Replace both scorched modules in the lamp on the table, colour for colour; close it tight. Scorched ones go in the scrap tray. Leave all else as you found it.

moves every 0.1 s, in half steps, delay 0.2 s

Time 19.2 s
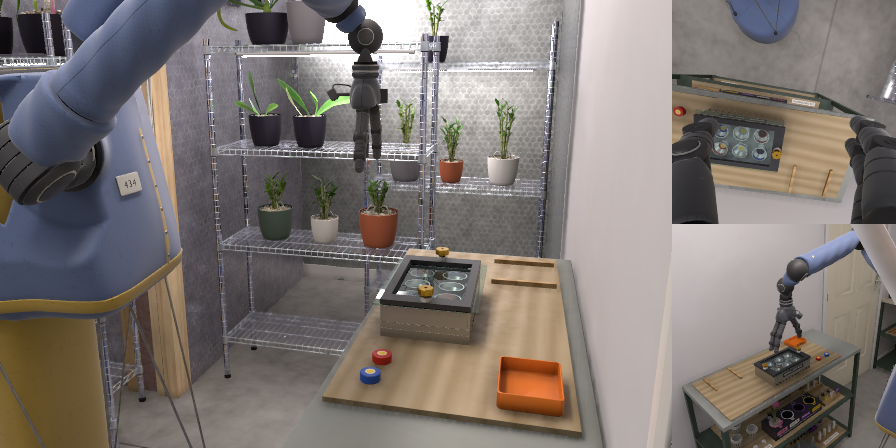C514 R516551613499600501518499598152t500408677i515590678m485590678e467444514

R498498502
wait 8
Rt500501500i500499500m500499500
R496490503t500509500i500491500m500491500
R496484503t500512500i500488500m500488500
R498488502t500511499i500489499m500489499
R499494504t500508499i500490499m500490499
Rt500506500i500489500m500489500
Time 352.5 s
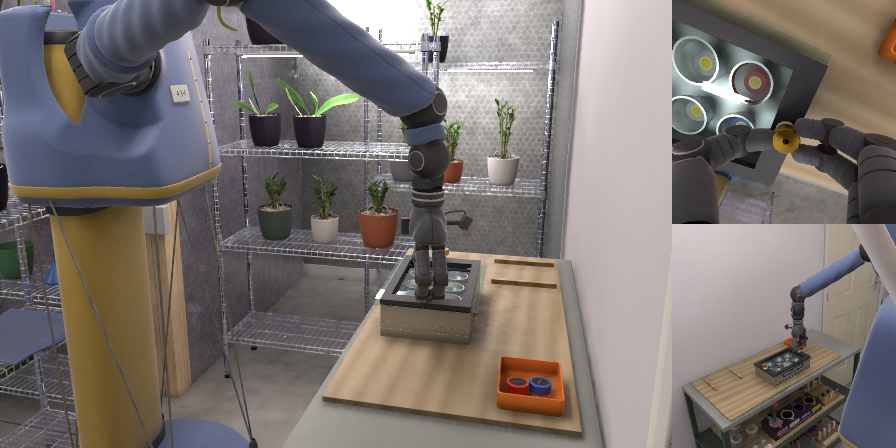C514 R542607540500600500486500401018t500478657i515519658m485518658e458463499

R498496500500598500500t500510496m500495499
R498496500500598500500e496526491
R498496500500596500500m500495498
R496496501500596498500
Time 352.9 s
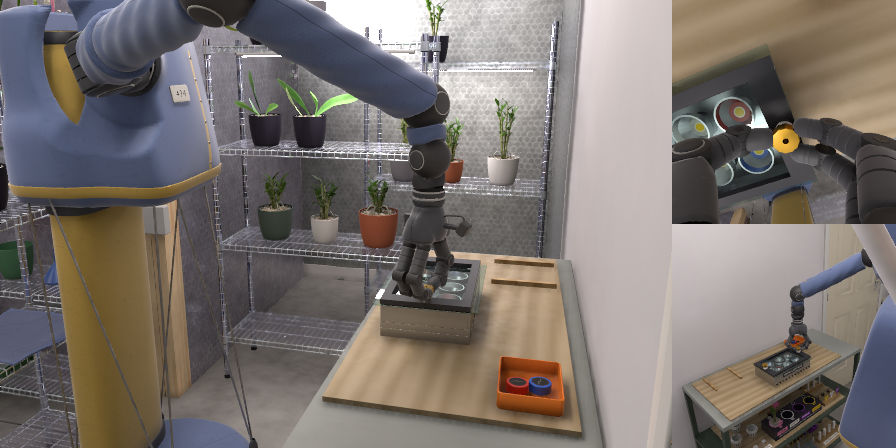C514 R542607540500600500422500437017t500478658i515519659m485518659e456469496

R496496501500596498500
R496496501500596500500e496530491
R496496501500596500500
R497496503500596500500e496526493
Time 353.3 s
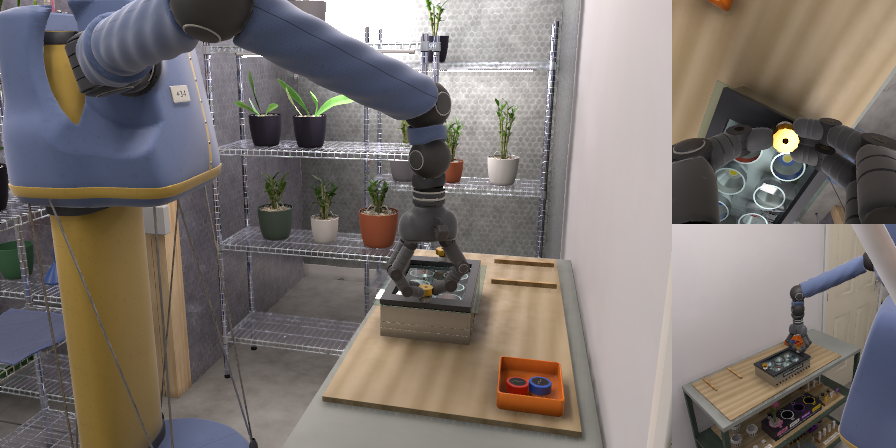C514 R542607540500600500400500505017t500479658i515518659m485518659e455474493

R497496503500596500500
R497496503500598498500e497524495
R495496503498598498500
R495496503500596500500
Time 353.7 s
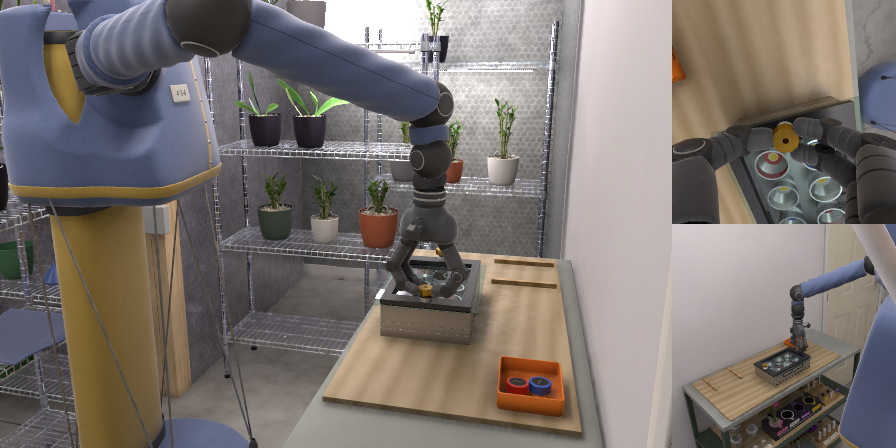C514 R542607539500600500436500577017t500479658i515519659m485518659e453479492

R497496503500596500500e497526495
R497496503500598500500
R497496505500596498500e497520497
R497496505500596498500
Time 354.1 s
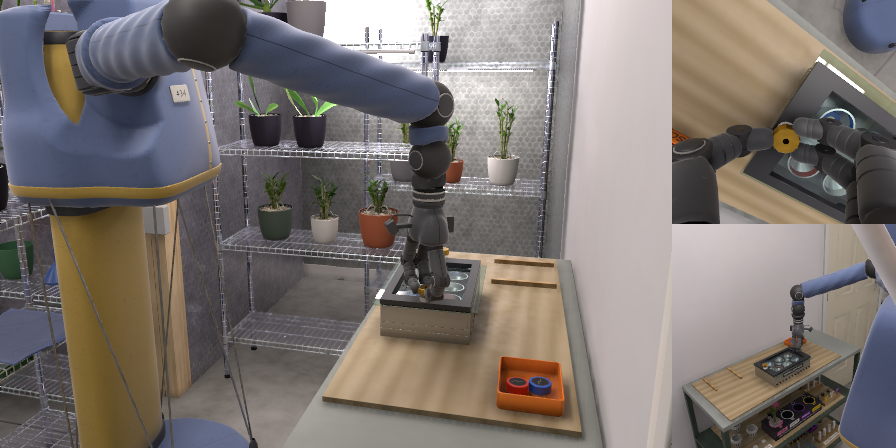C514 R542607539500600500495500600017t500479659i515518659m485518659e452484490

R497496505500596500500
R499496504500596500500e500520498
R499496504500596500500
R499496504500596498500
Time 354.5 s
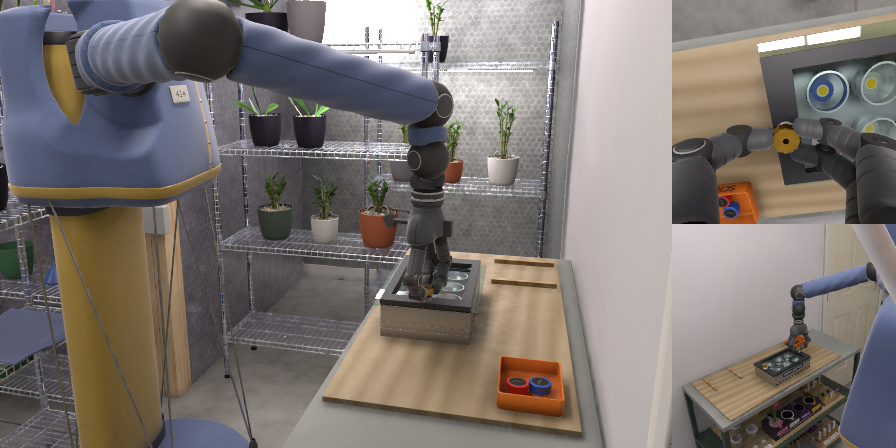C514 R542607539500600501562500578017t500479658i515518659m485518659e451488489

R499496504500596498500e498520498
R501496504500596500500
R501496504500596500500
R500496502500582500500e502514502
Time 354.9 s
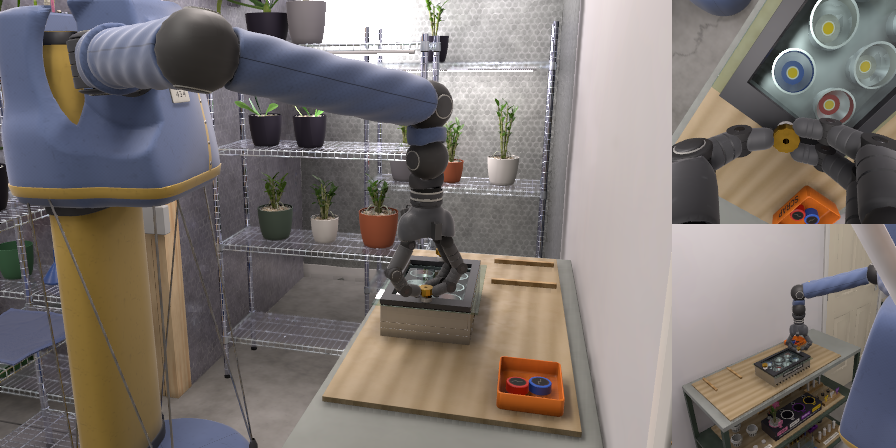C514 R541607540500600500600500507017t500479658i515518659m485518659e450492489

R500496502500542500500
hold
hold
hold
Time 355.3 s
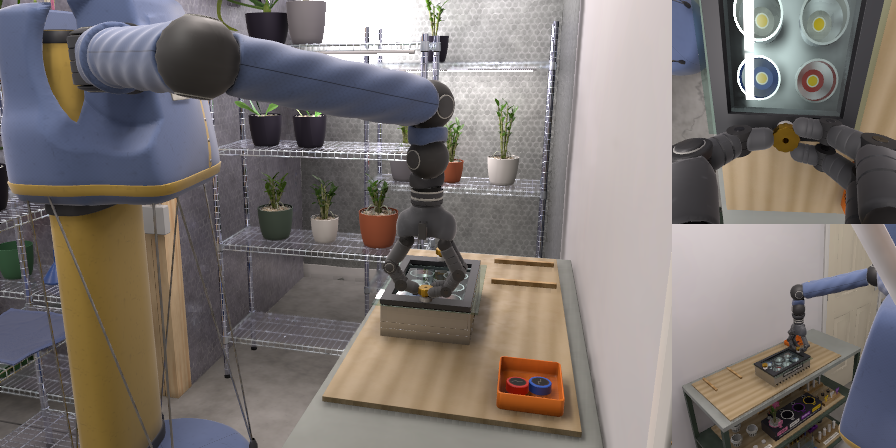C514 R541607540500600500595500470017t500479658i515518659m485518659e450493488

Rt500506497i500497499m500497499
R500498502500496500500t500501500i500499500m500499500
R500498502500494500500t500499500i500501500m500501500e505486503
R500498502498490500500t500498500i500503500m500503500
R498498502498474500500t500497500i500504500m500504500
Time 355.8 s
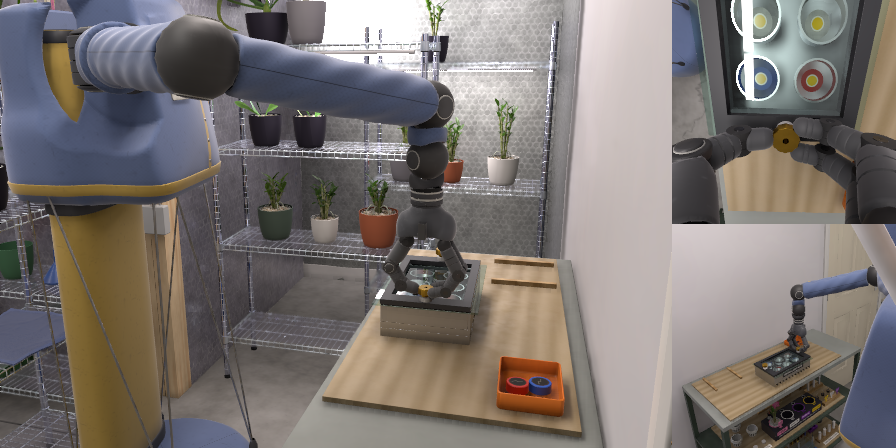C514 R542607540500600500596500471019t500477659i515519659m485518659e450492489

R498496500500454500500t500494500i500507500m500507500
R498496500500432500500
R498496502500414502500t500497500m500504501e507484505
R498496502500406502500
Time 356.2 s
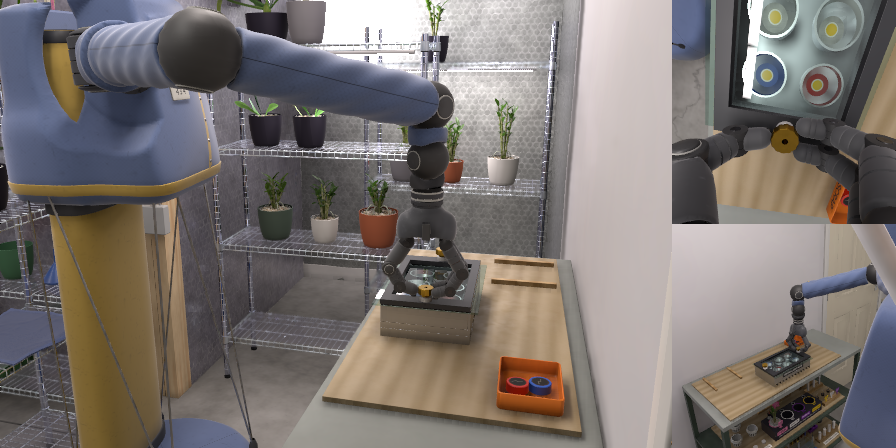C514 R542607539501600500600499496029t500473659i515524659m485524659e451490489

R500496502500406500500i500501501
R497498503500406500500e505488505
R498496502500406500500m500501500
R498496502500404500500e505484505
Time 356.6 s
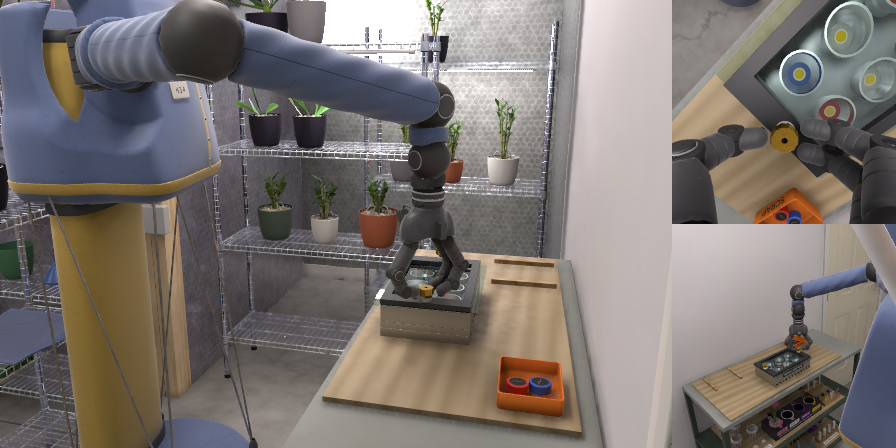C514 R542607539500600500578500562033t500471659i515527660m485526660e452486490

R498496502500406500500t500501500
R498496502500406500500e505484505
R500496502500406500500
R498496502500406500500e510482510
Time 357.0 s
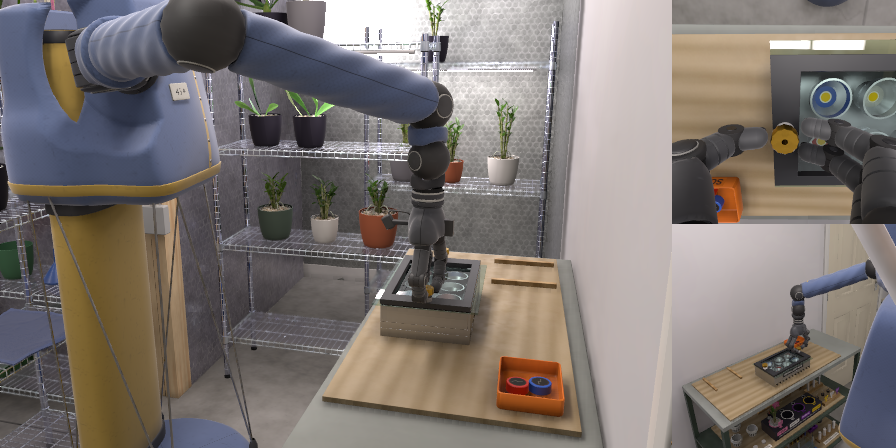C514 R542607539500600501508499600033t500472659i515527660m485527660e453482491

R498498502500406500500
R500496502500406500500
R498496502500406500500e510482510
R498496502500406500500
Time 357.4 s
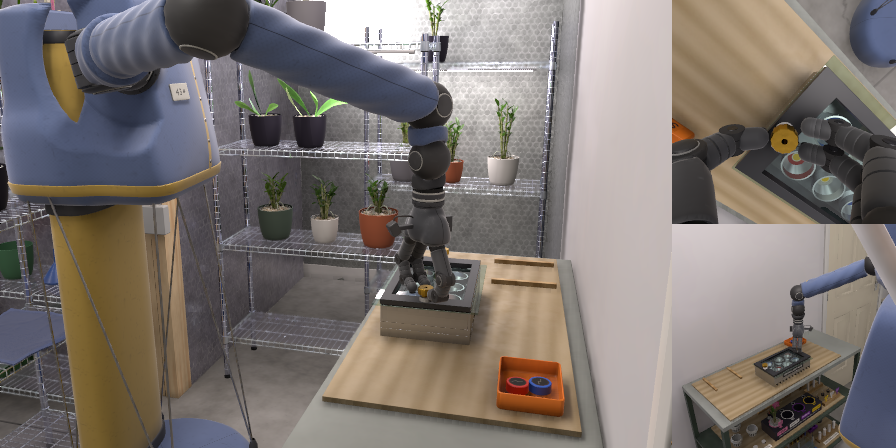C514 R542607539500600501447499585033t500472659i515527660m485527660e454477492

R498496502500406500500
R499496504500406500500e508478510
R499496504500404498500
R498496502500404498500
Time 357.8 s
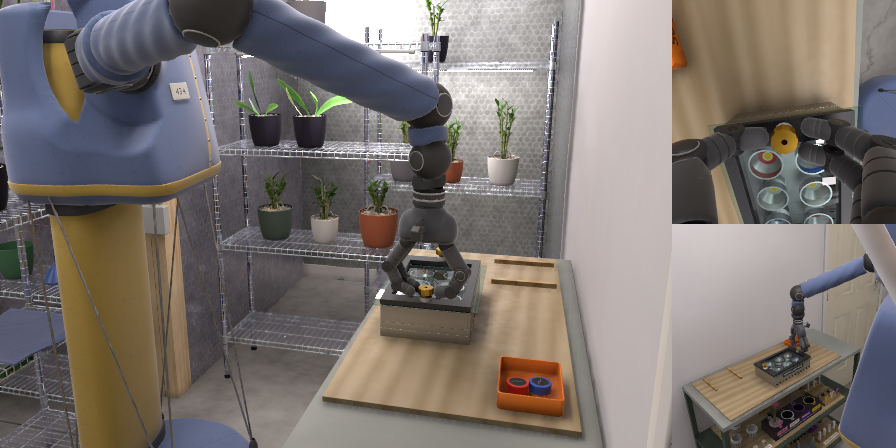C514 R542607539499600501404499529033t500472659i515527660m485527660e455472494

R497496503498402500500e511480512
R497496503498400500500
R498496502500402500500e512476516
R498498502500402500500
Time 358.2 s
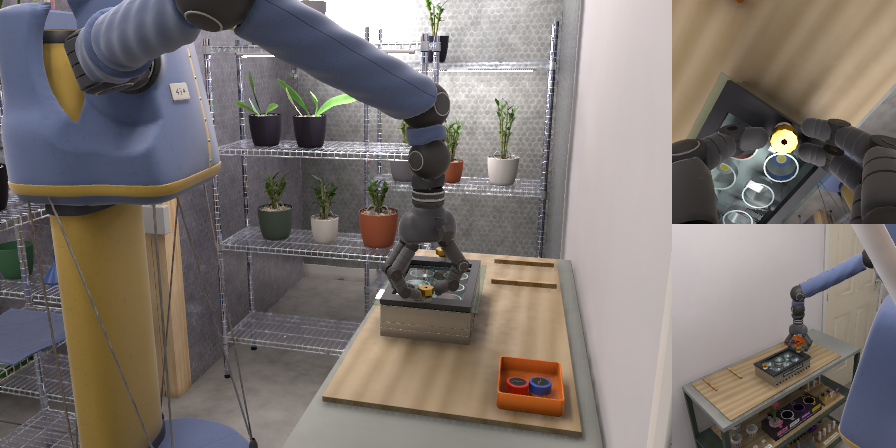C514 R542607540500600500410500456033t500472659i515527660m485527660e457466497

R498496502500402500500
R498496502500402500500e512476516
R498496502500402500500
R498496502500404500500
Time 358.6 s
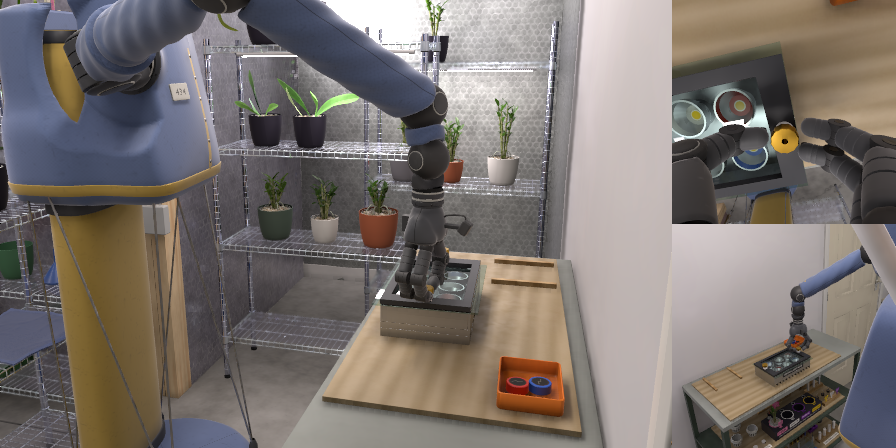C514 R542607540500600500465500406033t500472659i515527660m485527660e459460500

R497498503500434500500
R498496502500476500500
hold
hold
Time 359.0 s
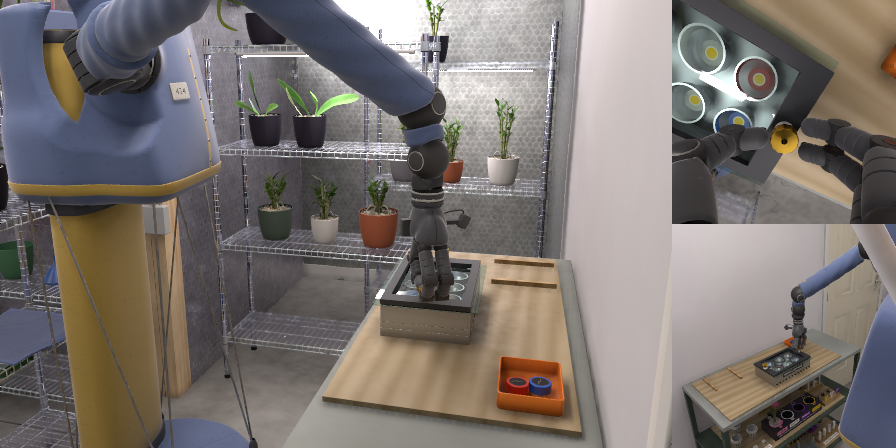C514 R542607540500600500521500402033t500472659i515527660m485527660e460456502

Rt500502500i500497500m500497500
Rt500511500i500489500m500489500
Rt500512500i500488500m500488500
Rt500500499i500500499m500500499
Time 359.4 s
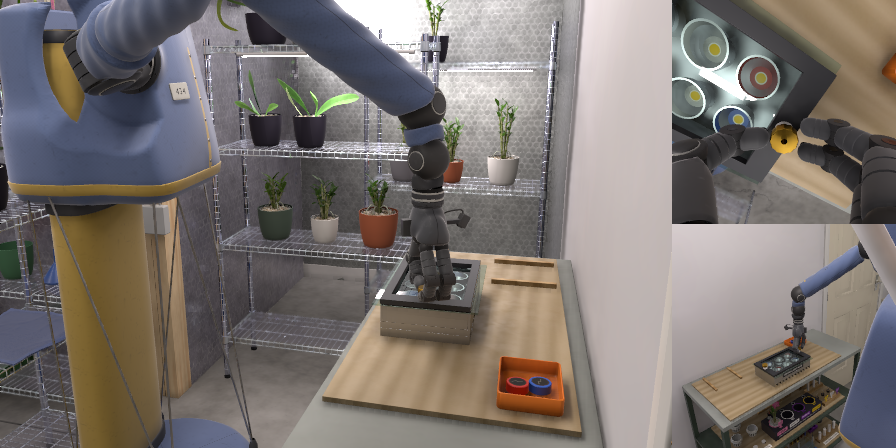C514 R542607540500600500521500402026t500475659i515524661m485524660e460456502

Rt500503496i500500497m500500497
Rt500508493i500495495m500495495
R498496500500502500500t500511493i500493496m500493496
R498494500500534500500t500513494i500491497m500491497e498524490
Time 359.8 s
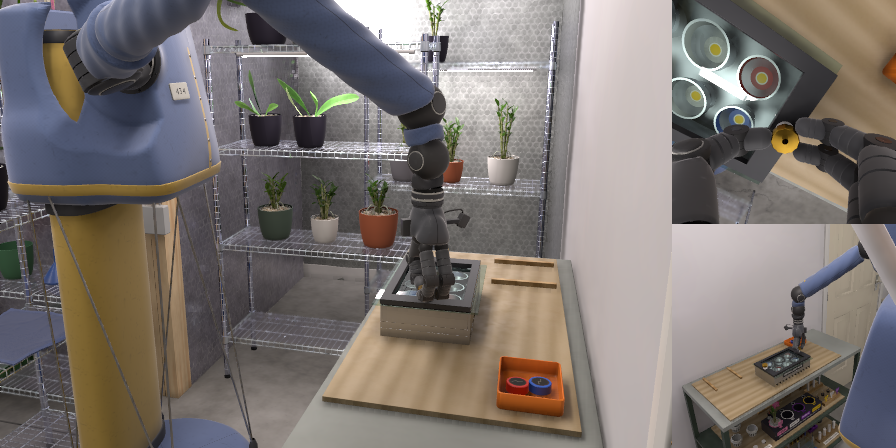C514 R542607540500600500521500402021t500477658i515520658m485520658e460456502

R500494500500574500500
R500494500500594500500i500491497
R498494500500600500500
R498494500500598500500
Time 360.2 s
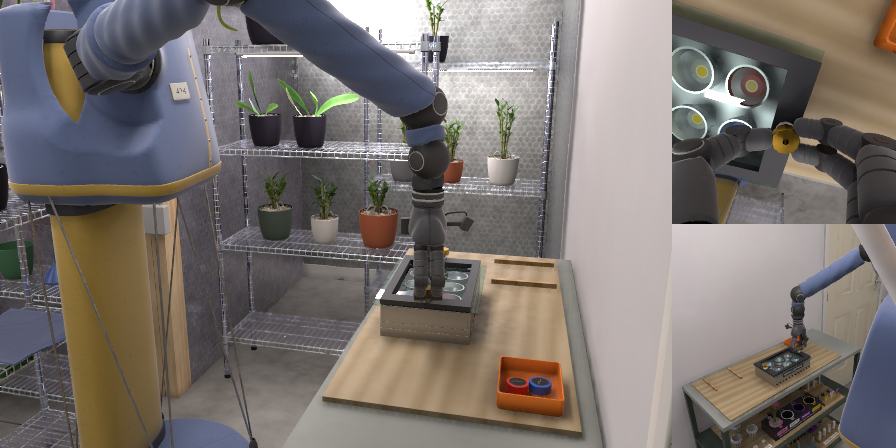C514 R542607540500600500467500406019t500478658i515519659m485519659e458462499

R498496500498596500500e495528489
R498496500498596498500
R496494501500596498500
R496494501500596500500e493528489
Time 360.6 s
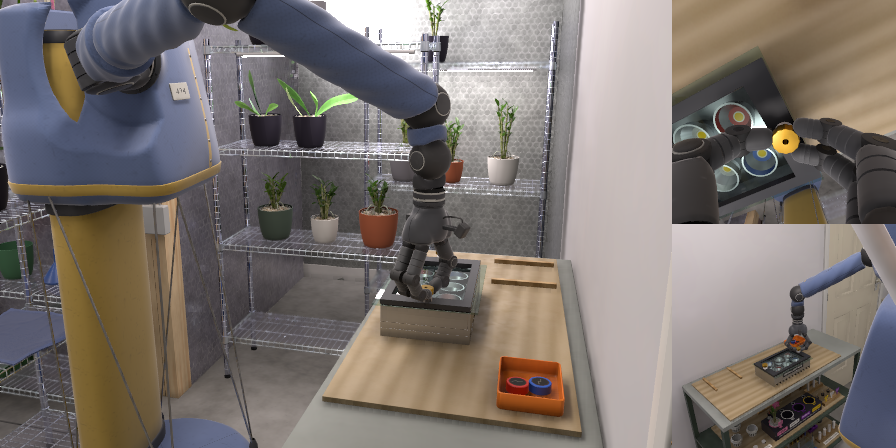C514 R542607540500600500417500444018t500478658i515519659m485519659e457468496

R496496501500596500500
R496496501500596498500
R496494501500596498500e496526493
R497494503500594500500
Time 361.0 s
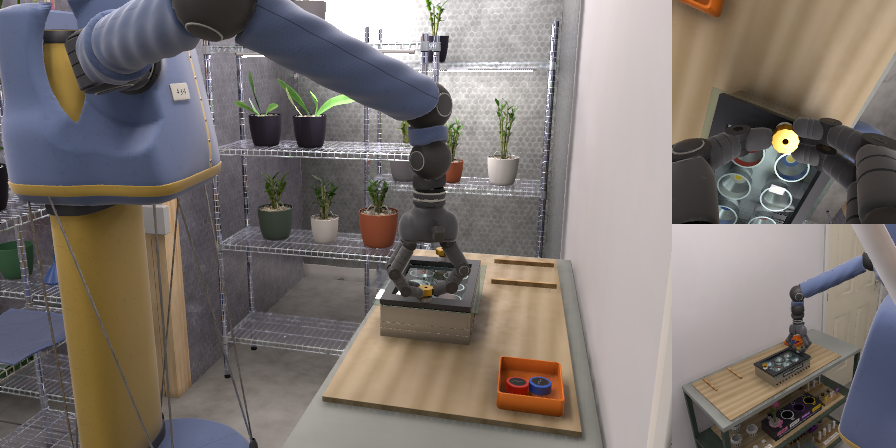C514 R542607539500600500403500524018t500478658i515518659m485519659e455474493

R497496503500596500500
R497496503500598500500e494528491
R497494503500596498500
R497494503500594498500e494522493
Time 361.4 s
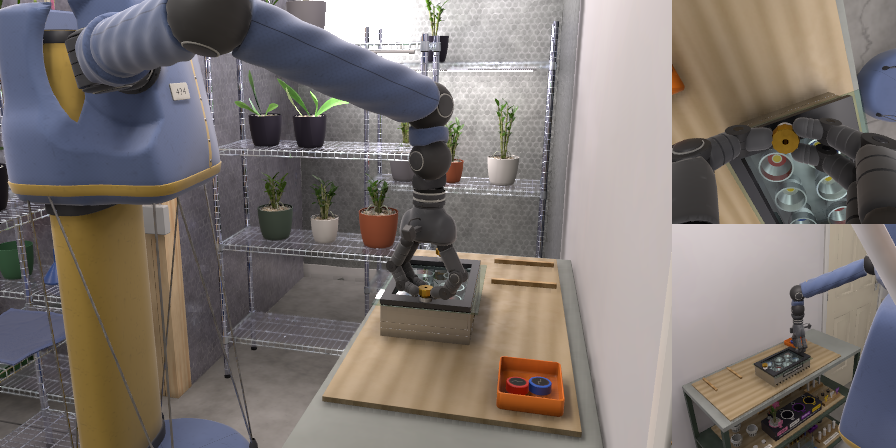C514 R542607539500600500444499583018t500478658i515518659m485519659e454478492

R497494503500596500500
R497496505500596500500
R497494505500596500500e497522497
R497494505500594498500
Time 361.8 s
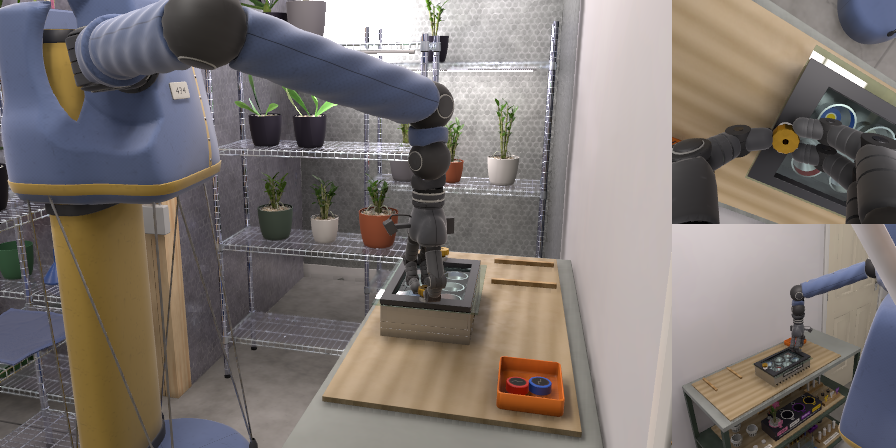C514 R542607539500600500504500600018t500478658i515518659m485519659e452483490

R499494504498594498500
R498494502500596500500e500520498
R499494504500596500500
R499496504500596500500
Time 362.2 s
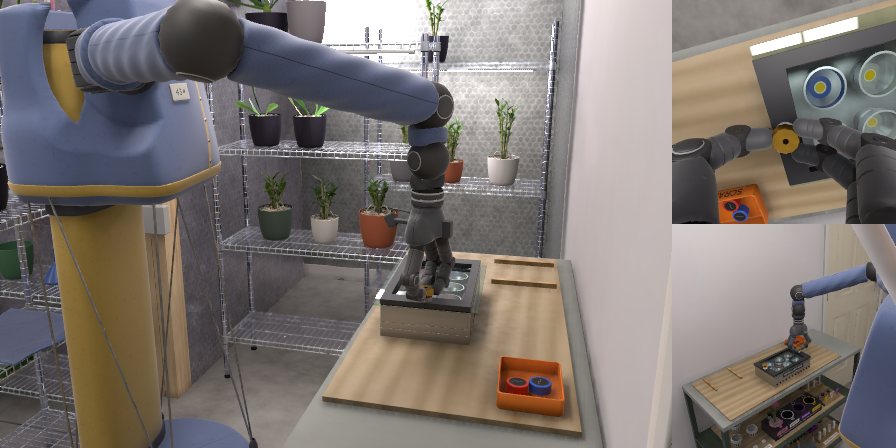C514 R542607539500600500570500572018t500478658i515519659m485519659e451487489

R499494504500596498500
R498494502500596498500
R500494502500596500500
R500494502500580500500
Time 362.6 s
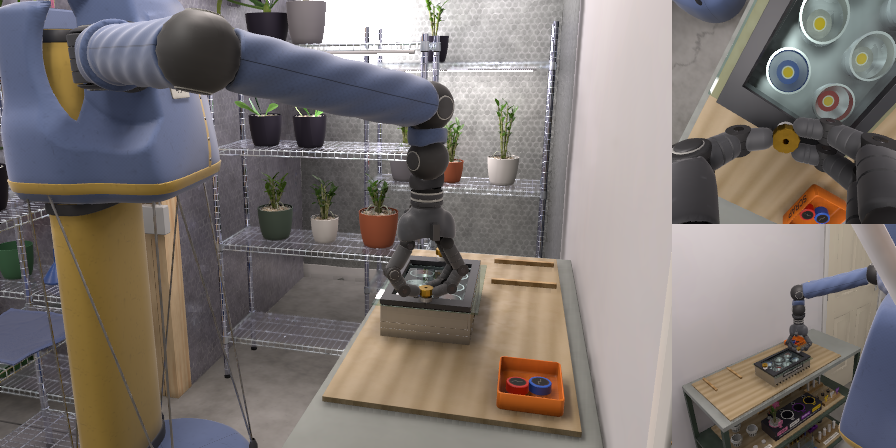C514 R541607540501600500600499506018t500478658i515519659m485519659e450492488

R500494502500542500500
R500494502500512500500
Re505484503
hold
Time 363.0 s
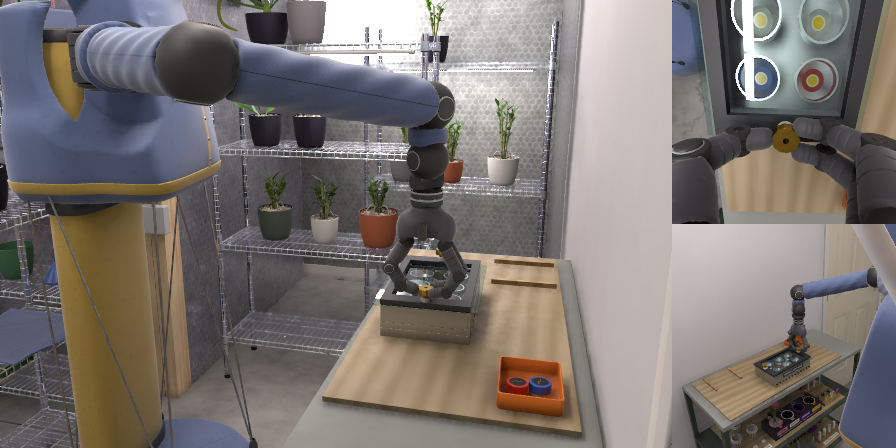C514 R541607540500600500595500469018t500478658i515518659m485519659e450495488

hold
hold
R500496502500496500500t500508496i500495498m500495498
Rt500501500i500499500m500499500e505488503
R500496502500496500500t500499500i500501500m500501500
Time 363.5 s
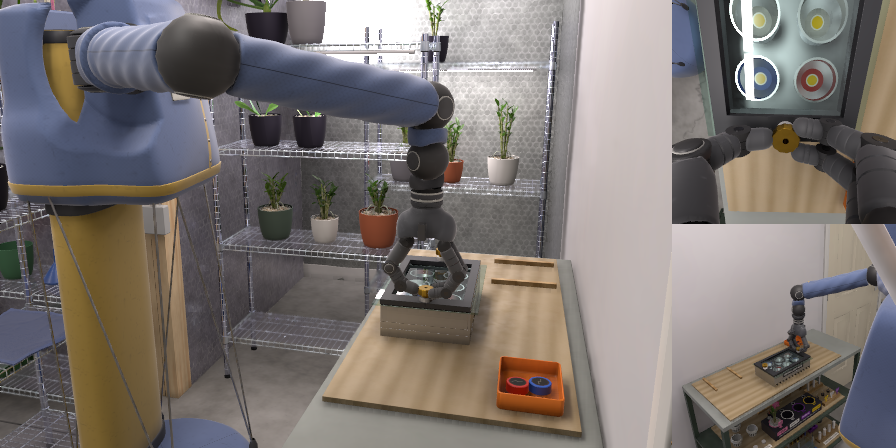C514 R541607540500600500595500470018t500478658i515518659m485519659e450493489

R498496502500490500500t500498500i500503500m500503500
R498496502500474500500t500497500i500504500m500504500
R498496502500456500500t500495500i500506500m500506500
R498496502498434500500i500505500e505488503
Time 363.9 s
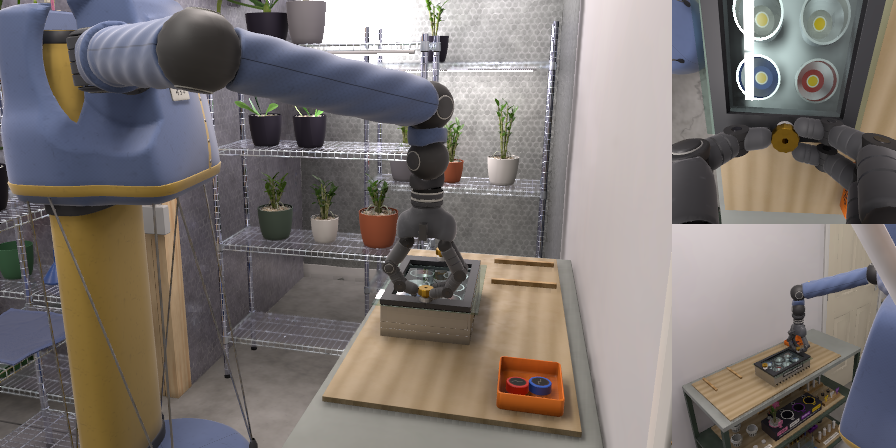C514 R542607540500600500597500476023t500475659i515521660m485521659e451490489

R498498500498416500500t500498499
R498496502500408500500m500502501e508482506
R498496502500408502500
R498496502500406500500
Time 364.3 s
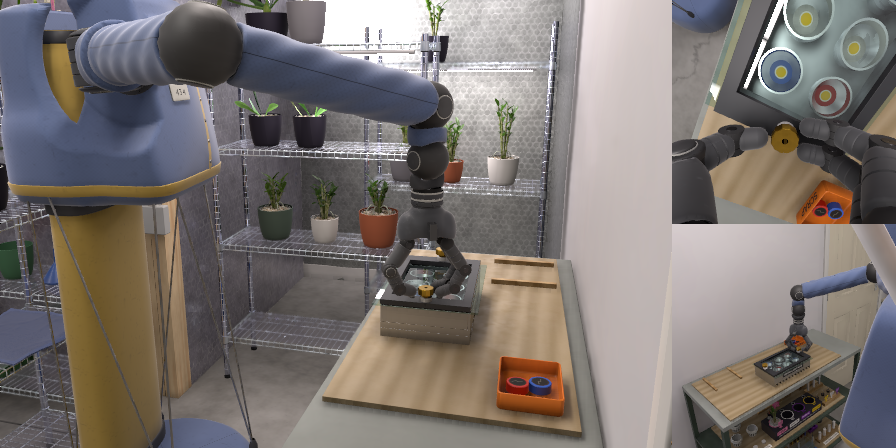C514 R542607540500600500596500530032t500471658i515526660m485526659e451487490

R498498500500404500500e505486505
R500496500500402500500
R498496502500402500500
R499496504500402500500e510482510
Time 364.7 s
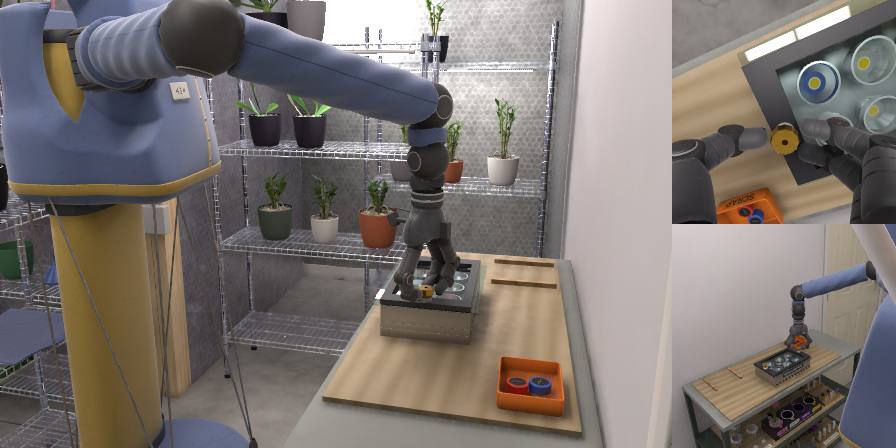C514 R542607539500600500543500590033t500471658i515526660m485527660e452483490

R498496502500404500500
R498496502498404500500
R498496502500402500500e510480510
R498496502500402500500
